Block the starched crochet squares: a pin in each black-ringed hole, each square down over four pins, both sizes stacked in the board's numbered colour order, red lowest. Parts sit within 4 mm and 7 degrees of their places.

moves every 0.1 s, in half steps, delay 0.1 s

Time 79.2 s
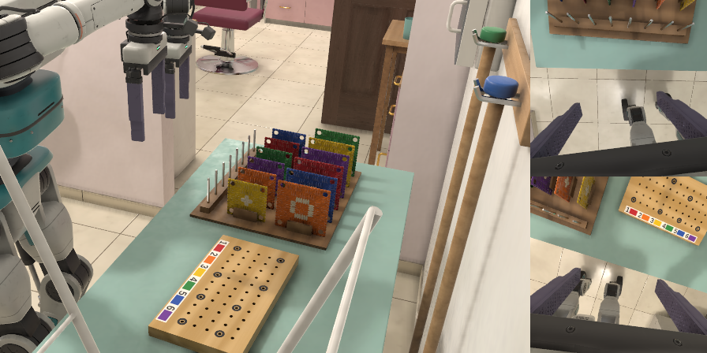C528 R449621524500600500487500401128e410565460 L452645607500600500487500401128e428588677

hold
L500492500
L500482500
L500476500
L500476500
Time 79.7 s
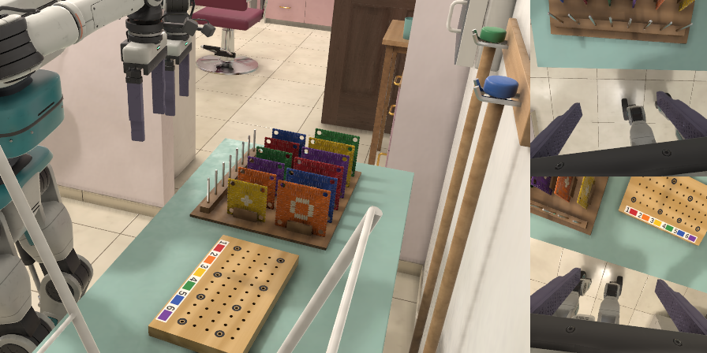C528 R449621524500600500487500401128e410565460 L452641607500600500487500401128e429587677

L500484500
hold
hold
hold
B500500502
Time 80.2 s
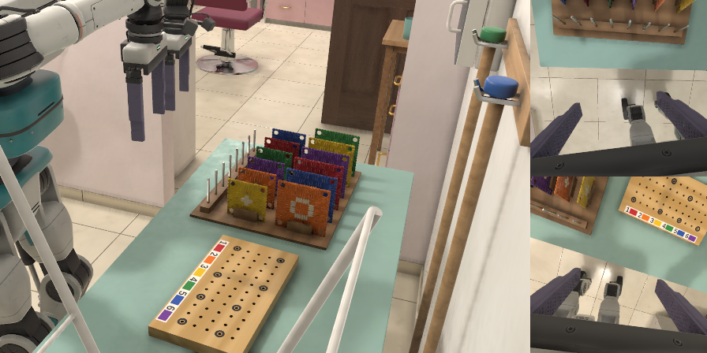C528 R449621524500600500487500401128e410565460 L452639607500600500487500401128e429586677

B500500509
B500500519
B500500528
R500500502 B500500536
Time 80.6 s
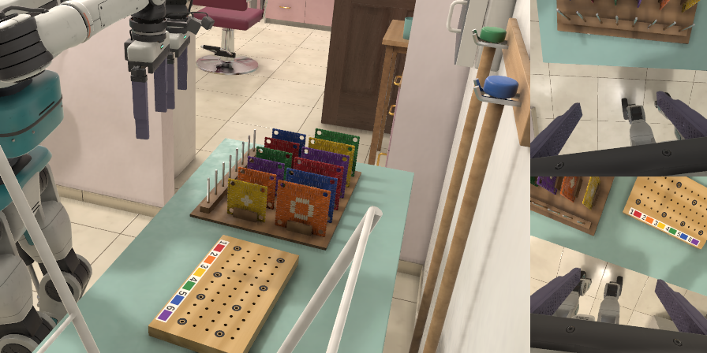C528 R450621527500600500491500400128e413565462 L450639611500600500491500400128e426586679

R500500502 L498500502 B500500545
B500500553
R500500502 B500500559
B500500565
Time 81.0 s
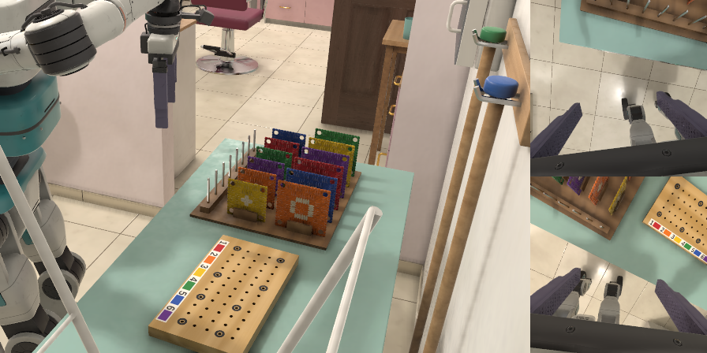C528 R455621543500600500505500400128e426565471 L443639625500600500505500400128e411586688

B500500570
B500500575
B500500578
B500500580
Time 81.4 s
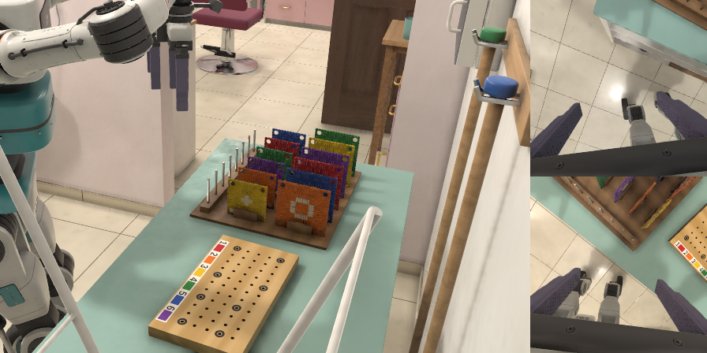C528 R459621570500600500529500404128e450565496 L427639647500600500529500404128e376586701

B500500581
B500500582
B500500581
B500500578
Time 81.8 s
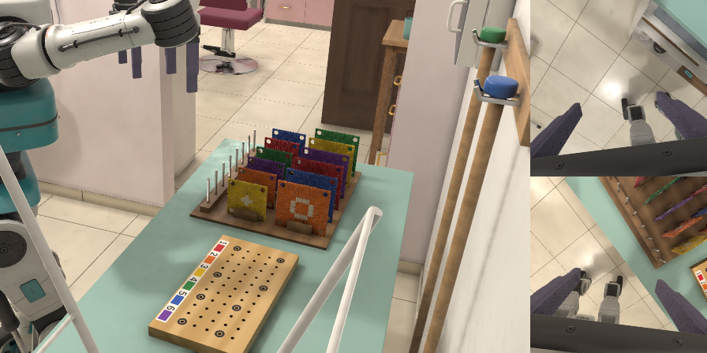C528 R456621594500600500549500413128e462565516 L408639662500600500549500413128e351586704

B500500575
R500500500 B500500571
B500500566
B500500560
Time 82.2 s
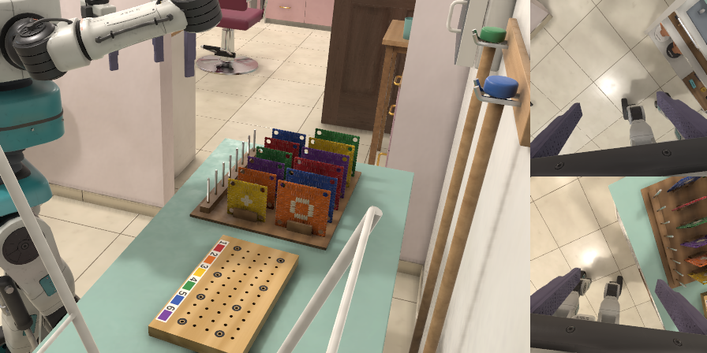C528 R447621619500600500569500428128e472565549 L384639674500600500569500428128e314586699

B500500554
B500500546
B500500538
B500500530
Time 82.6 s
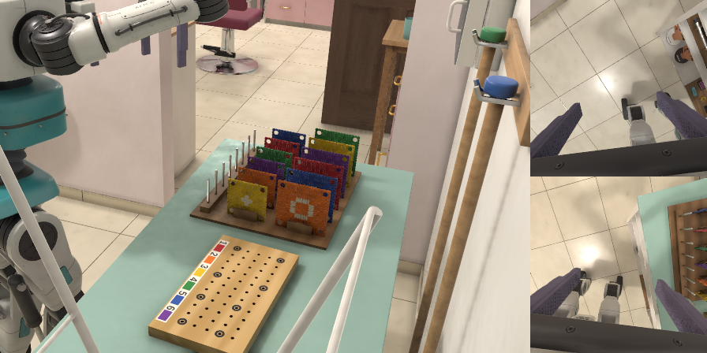C528 R439621632500600500578500438128e473565564 L370639677500600500578500438128e299586694

R502500498 L502500500 B500500521
B500500511
L502500500 B502500503
B509500500
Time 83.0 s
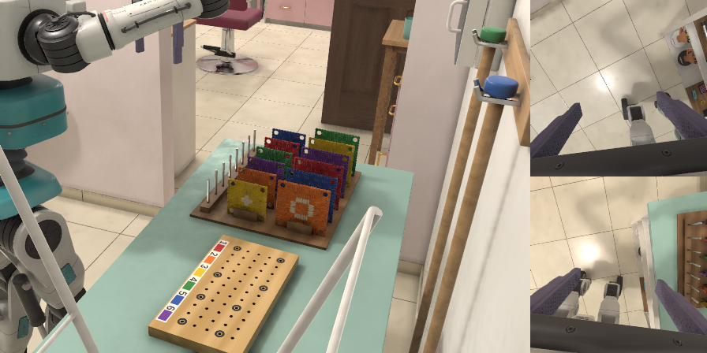C528 R436621636500600500581500442128e474565572 L364639678500600500581500442128e291586691

B520500499
B532500500
B542500500
B550500500
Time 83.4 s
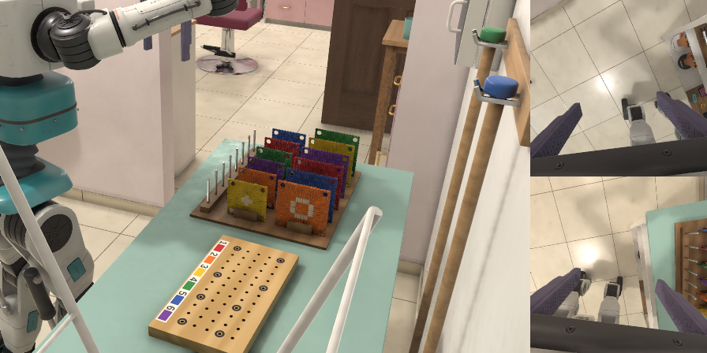C528 R442621644500600500581500442128e478565578 L370639686500600500581500442128e296586697

B556500500
B562500501
B565500501
B566500500
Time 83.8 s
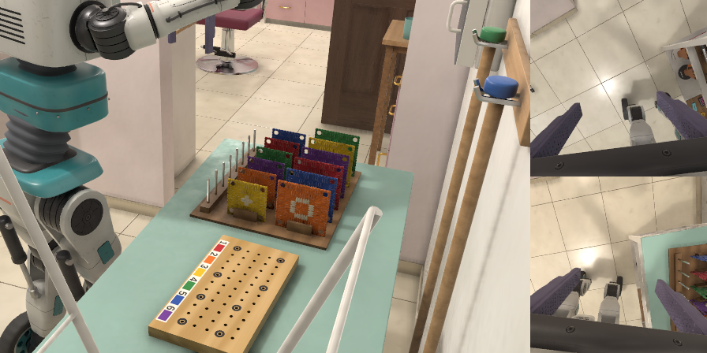C528 R456621665500600500581500442128e492565598 L384639707500600500581500442128e310586717

B565500500
B563500500
B559500500
B552500500
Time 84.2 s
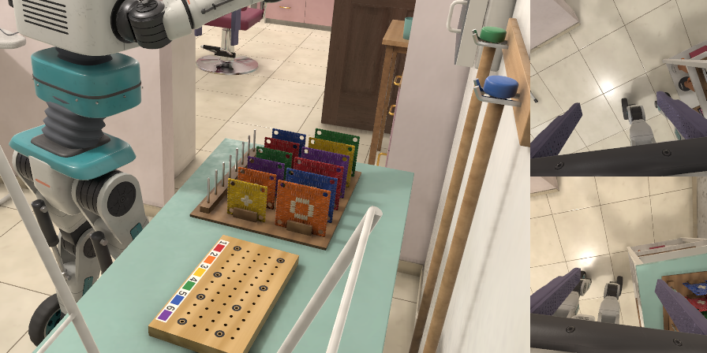C528 R473621688500600500581500442128e509565621 L401639730500600500581500442128e326586740

B544500500
B535500500
B524500500
B513500500
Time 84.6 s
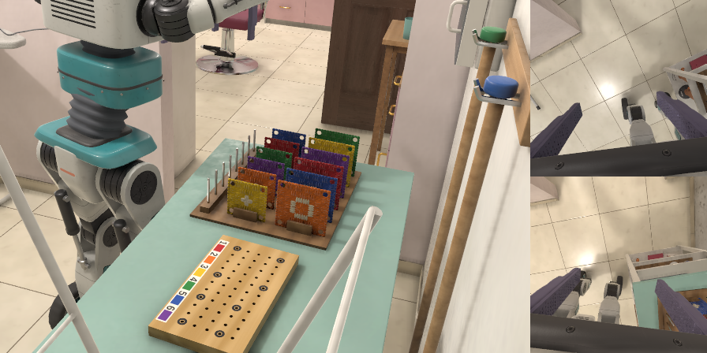C528 R484621703500600500581500442128e520565638 L412640745500600500581500442128e338586756

B504500498
B500500493
B499500485
R502500500 B500500475
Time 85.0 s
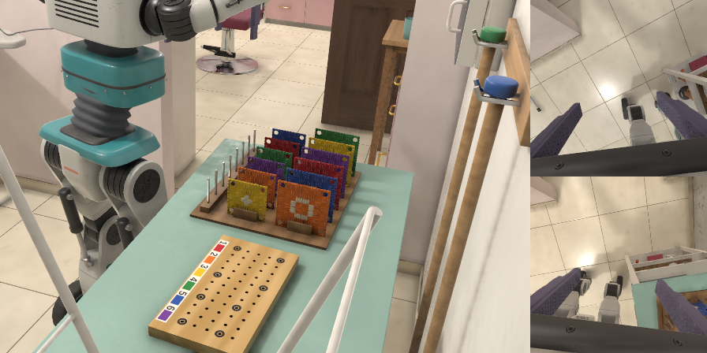C528 R485621703500600500581500441128e522565639 L414639746500600500581500441128e341586759

L502500500 B500500466
R502500498 B500500458
B500500451
L502500500 B501500443
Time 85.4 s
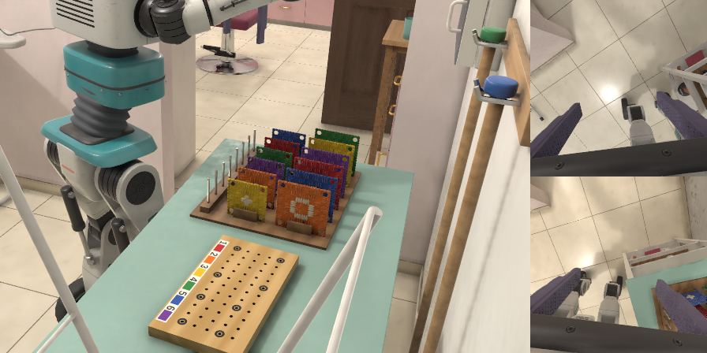C528 R492621693500600500574500432128e522565627 L426639743500600500574500432128e353586764

B501500437
R502500498 L502500500 B500500432
B500500428
B500500424
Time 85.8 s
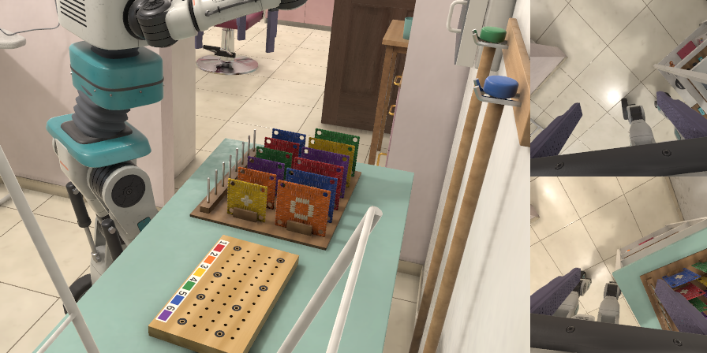C528 R501621673500600500559500419128e518565604 L446639736500600500559500419128e378586770

B500500421
B500500419
B500500418
B500500418
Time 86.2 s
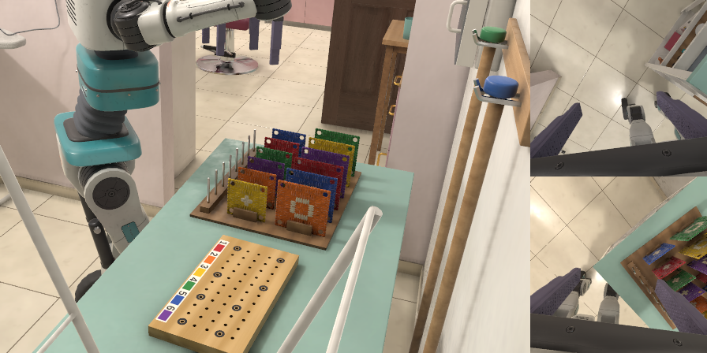C528 R507621644500600500535500406128e502565569 L471639719500600500535500406128e418586770

B500500419
B500500422
B500500425
B500500429
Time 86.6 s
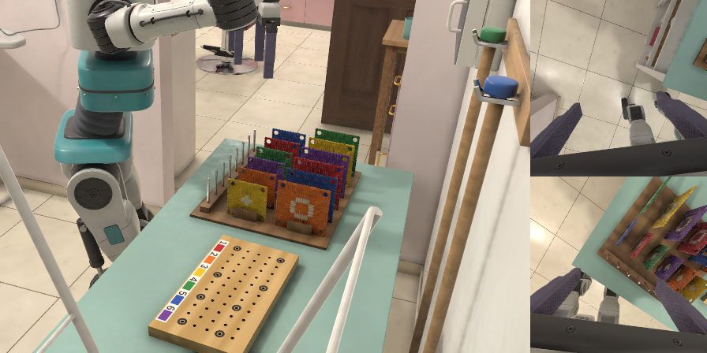C528 R505621617500600500512500401128e483565546 L488639699500600500512500401128e449586761

B500500434
B500500440
B500500447
R500500502 B500500454
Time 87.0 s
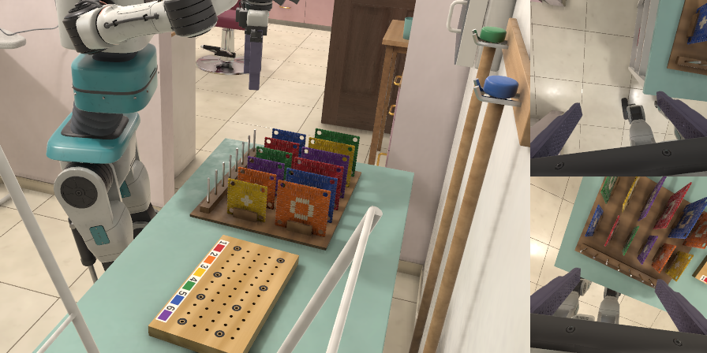C528 R501621599500600500495500400128e469565534 L497639683500600500495500400128e466586752

B500500462
B500500470
B500500478
L500500502 B500500487
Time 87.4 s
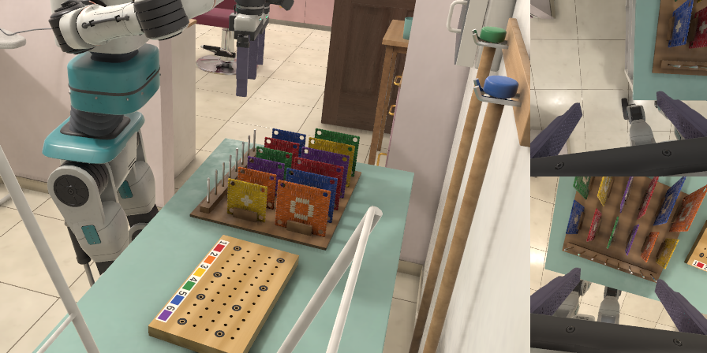C528 R496621589500600500484500401128e456565527 L502639672500600500484500401128e480586743

R500500502
L498500502
hold
L500500500
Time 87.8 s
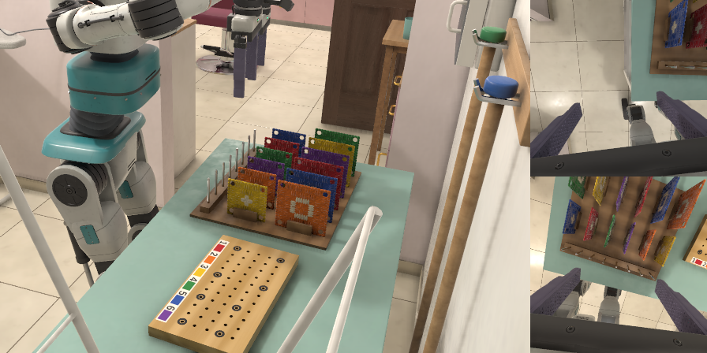C528 R495621588500600500483500401128e454565526 L502639671500600500483500401128e482586741

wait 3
R500500502
R497502506504504502500
R492502515508508503500
R487502526515514504500e493498495
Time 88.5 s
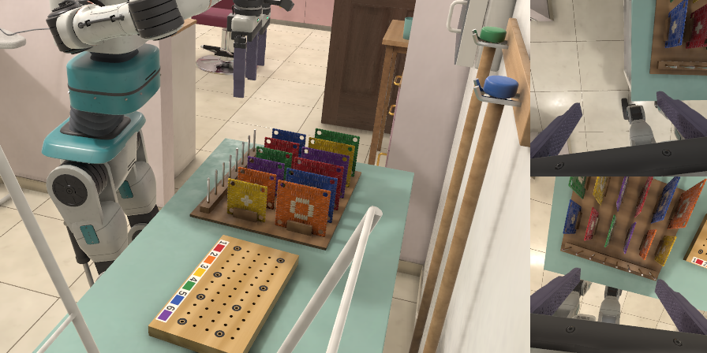C528 R495621588500600501482501402128e454565526 L502639671500600500483500401128e482586741

R484502536519520508500e491496491
R479500545523526511500e491498491
R474498555530532515500e488502487
R474492566534538518500e484502484
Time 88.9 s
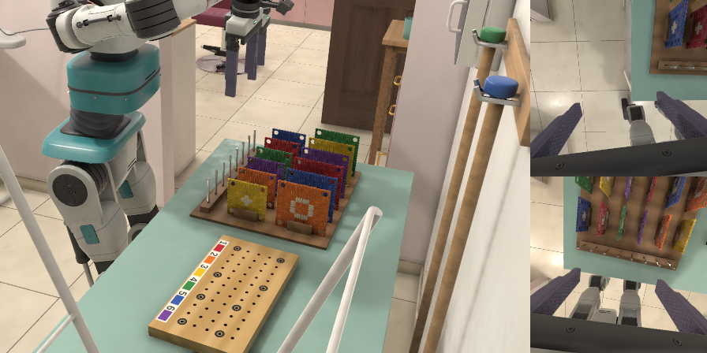C528 R491621597494598518464515408128e452565523 L502639670500600500483500401128e482586741

R472482572537544524500e482500482
R473470578542552531500e482502482
R477458579545558539500e480502480
R483446581548564545500e477504479
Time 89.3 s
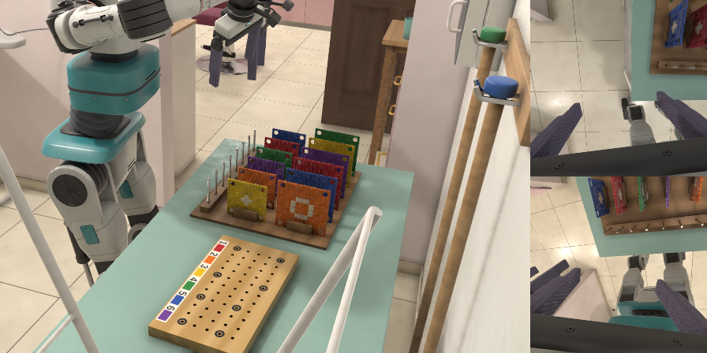C528 R486618611489589544435527429128e449565521 L502639671500600500483500401128e482586741

R495432577549570553500e475506477
R510418569552574562500e473506477
R529410557555576572500e471506477
R547404541558578582500e469508475
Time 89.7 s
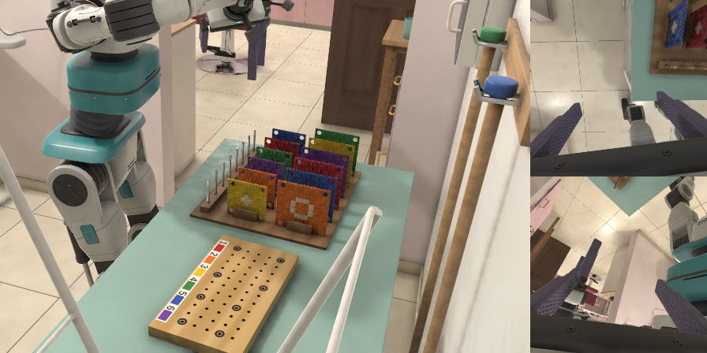C528 R485601629493557582401505488128e442565515 L502639671500600500483500401128e482586741

R569406518559580590500e469510475
R588414492562580595500e467510476
R605428465564580601500
R614442440566580601500
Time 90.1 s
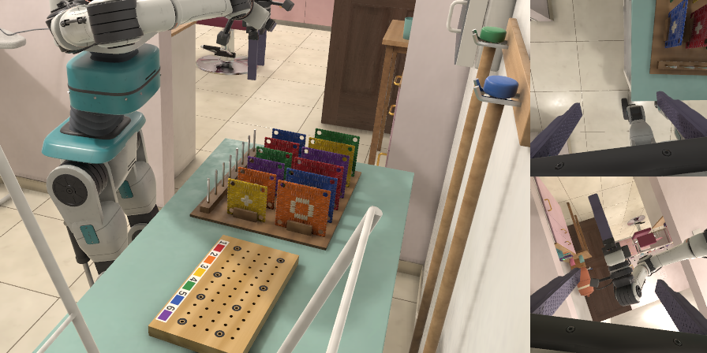C528 R499584632517524596421445528128e437566511 L502639671500600500483500401128e482586741

R613454418570576594500
R605466401569574589500
R592488388568572585500
R574510378568572579500
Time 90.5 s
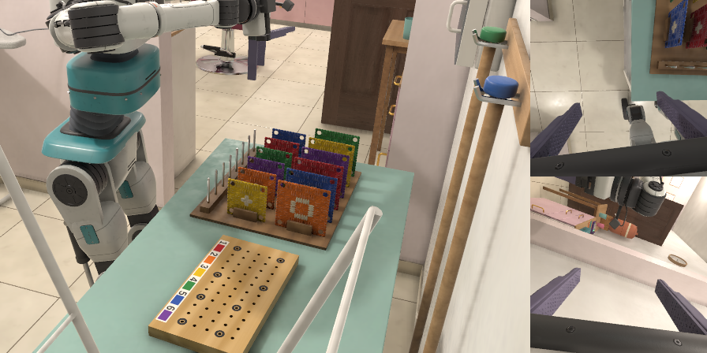C528 R525573612565506576504400504128e428566507 L502639670500600500483500401128e482586741

R555536373567570577500
R533560371565570575500
R510578376561570573500
R482592385557568570500e473498493
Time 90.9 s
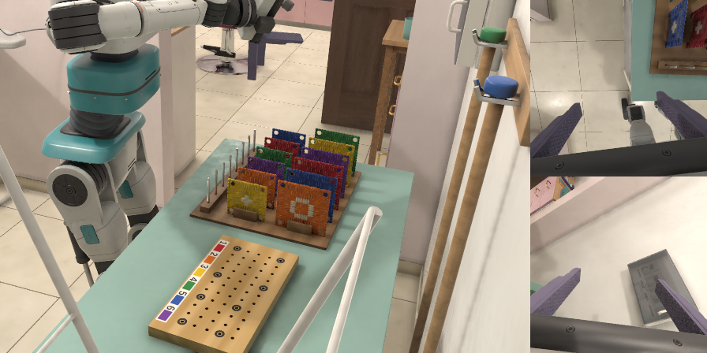C528 R535583585589522540543429444128e421568504 L502639670500600500483500401128e482586741

R460600398552566566500e473496493
R441600408548564563500e473500493
R424598422542562562500e479502494
R414592436535558556500e481502496
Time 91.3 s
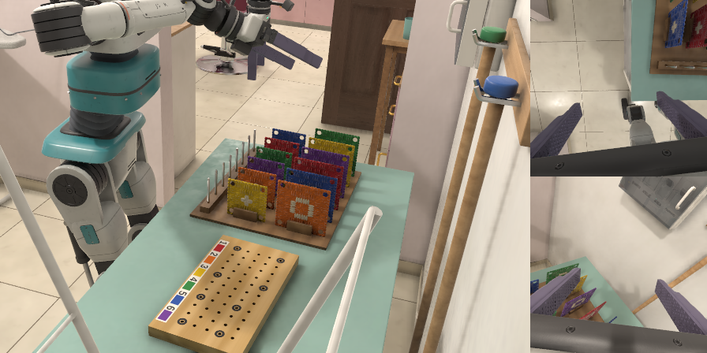C528 R527601565585551515532473409128e416568503 L502639671500600500483500401128e482586741

R407580447528554551500e481502496
R408566453520548546500e483502496
R416550456513540539500
R427538458506534534500
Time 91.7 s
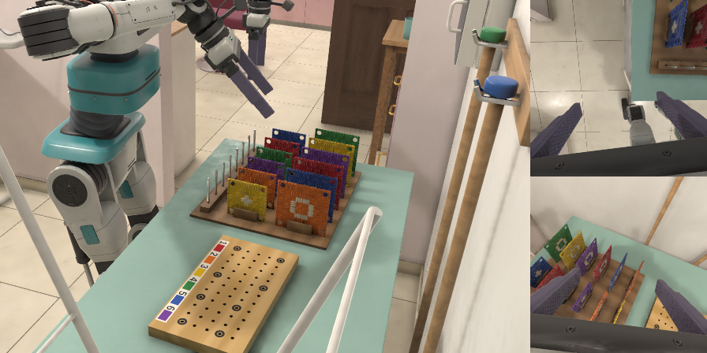C528 R507619553563578499497501400128e411570501 L502639671500600500483500401128e482586741

R435528461503528528500
R444520468501524522500
R453514475500520518500
R464510482500514514500
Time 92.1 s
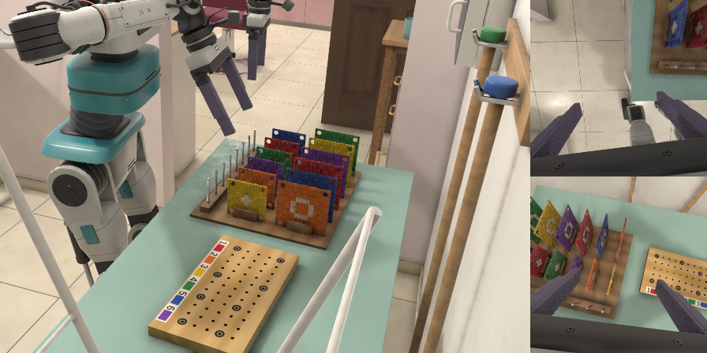C528 R492626545544589490474502404128e408571500 L502639670500600500483500401128e482586741

R474506487501508510500
R485504494501504506500
hold
R500500500
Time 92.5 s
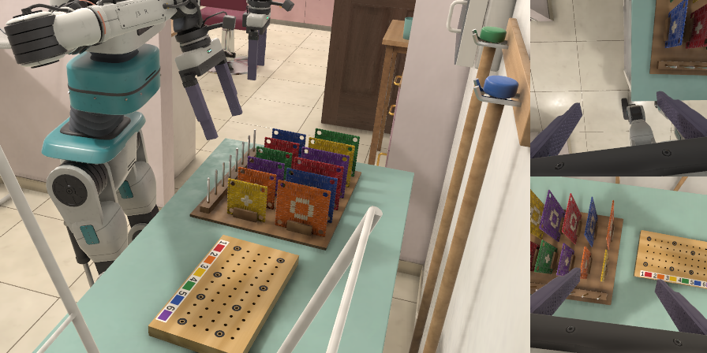C528 R486627542536593488466501406128e406572500 L502639670500600500483500401128e482586741

hold
hold
R496514504500506502460
R493532511500514502460
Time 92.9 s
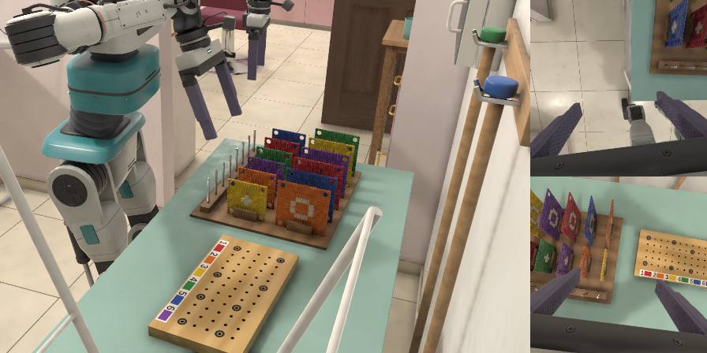C528 R486627542535593487466500406128e407572500 L502639670500600500483500401128e482586741

R488550520500520504460
R485560524502524504500
R481570528505528505460
R481576528505530505460e550494512
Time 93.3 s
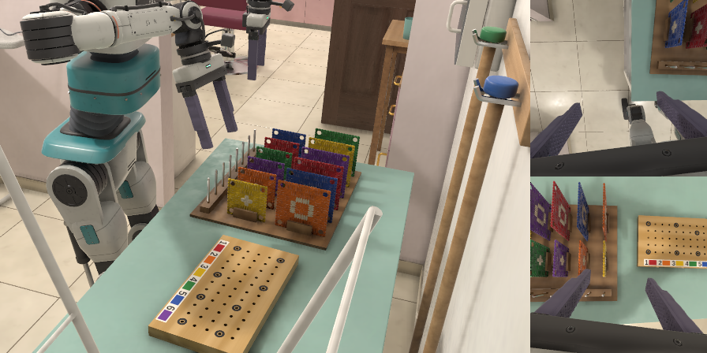C528 R483641547529594483448500414088e415571502 L502639671500600500483500401128e482586741

R483578530505532505460e558494517
R483578528505530505460e561502521
R485572526505528505460
R486560522505524505474
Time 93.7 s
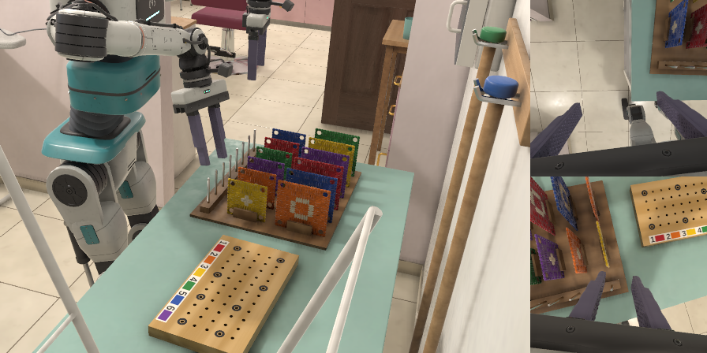C528 R479656553522596480432500426034e425571505 L502639671500600500483500401128e482586741

R490544517504518504500
R495530513504512502500
R497514506
hold
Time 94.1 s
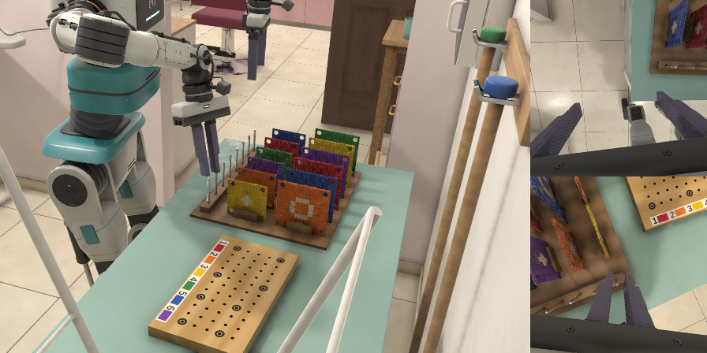C528 R478665556517597480424500435019e433574507 L502639671500600500483500401128e482586741

R500500500
hold
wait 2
R500516500
R502536500
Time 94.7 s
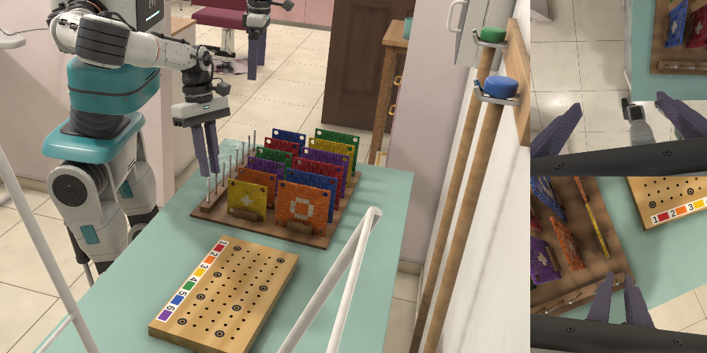C528 R478665556517597480424500435019e433575507 L502639671500600500483500401128e482586741

R500550500e514530502
R500554500e515538504
R500548500500500500500e510532501
R500534500
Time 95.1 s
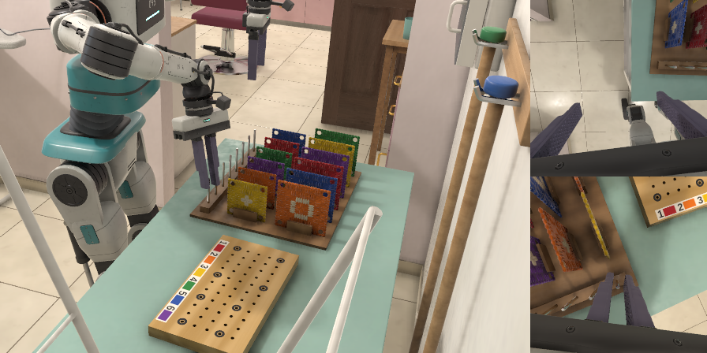C528 R478675556517597480424500435019e436580508 L502639670500600500483500401128e482586741

R500516500
R500506500
hold
R500500500500500500482
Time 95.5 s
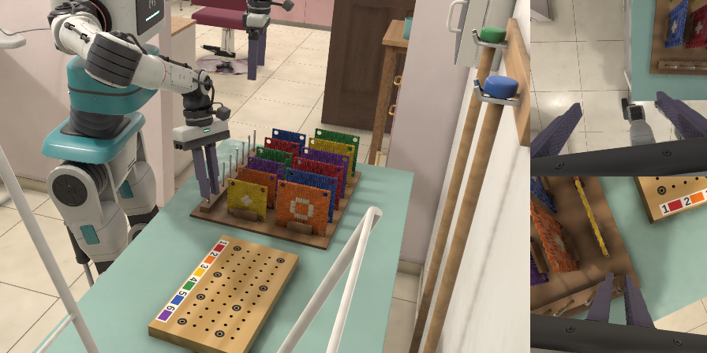C528 R478679556517597480424500435019e437583508 L502639671500600500483500401128e482586741

hold
hold
hold
hold
hold
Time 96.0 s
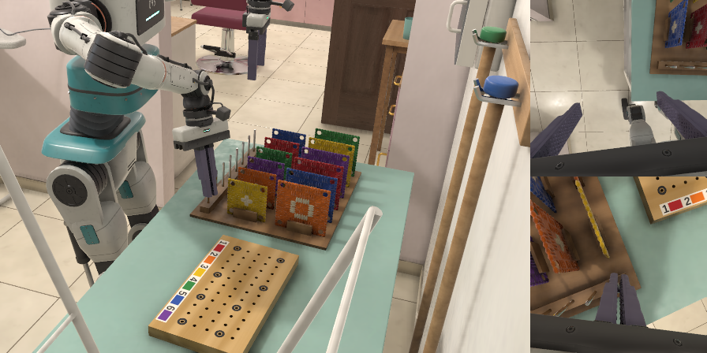C528 R478679556517597480424500435005e437583508 L502639671500600500483500401128e482586741

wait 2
R500480500
R500460500
R497454494500500502500
R496456482499500506500
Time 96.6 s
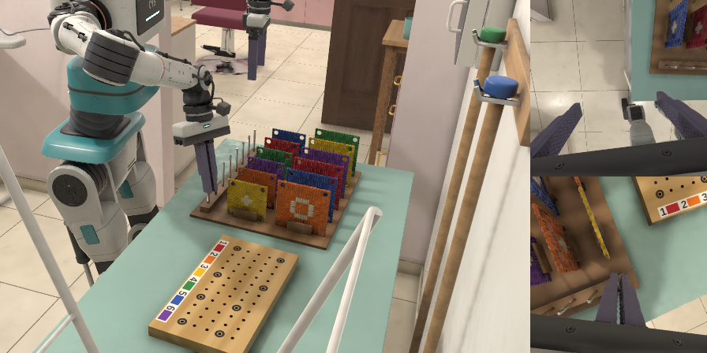C528 R478675556517597480424500435005e435581507 L502639670500600500483500401128e482586741

R495464456495500509500
R498474432493500511500e458488483
R510484416495500507500e449494480
R527492408496500500500e450504482
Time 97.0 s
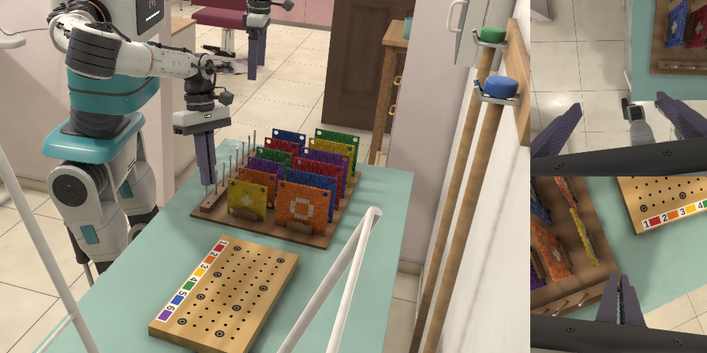C528 R477667547511597478424494435005e428578504 L502639671500600500483500401128e482586741

R540500409500500496500e452510484
R548506414501500494500e464512488
R554510415503500492500
R555514419503500492500
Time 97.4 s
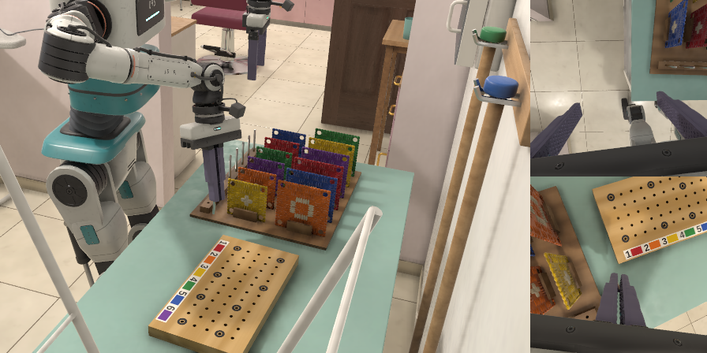C528 R485667528513597478424495435005e418579501 L502639671500600500483500401128e482586741

R548512428e498514498
R539508441502500496500e502512500
R524516465e508512501
R510522485e506504501
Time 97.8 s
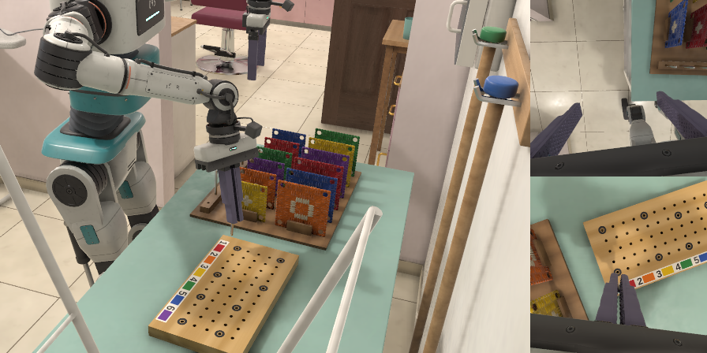C528 R495669512516597480424499435005e417582500 L502639671500600500483500401128e482586741

R504516496e506502501
hold
hold
hold
